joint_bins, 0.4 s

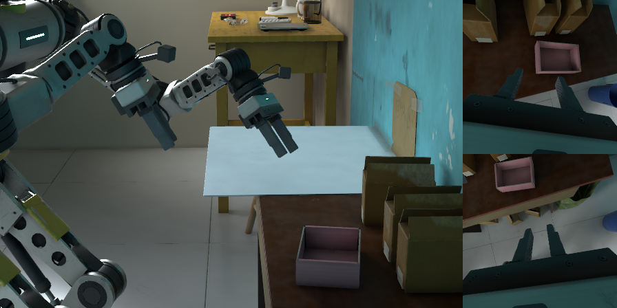R joints 69 49 -61 130 -118 94 61, 429 -152 286, 47 11 -87, 19 -98 -2, 26. L joints 43 20 -34 93 -150 81 28, 593 123 203, 59 -21 -78, -17 -98 13, 60. Torso joints 238. Base. Camera 838 -1393 631, -22 94 -28, 97 23 -1

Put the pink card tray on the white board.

125 122 120 125 115 143 157 60 178 99 77 63 111 133 180 140 128 128 128 128
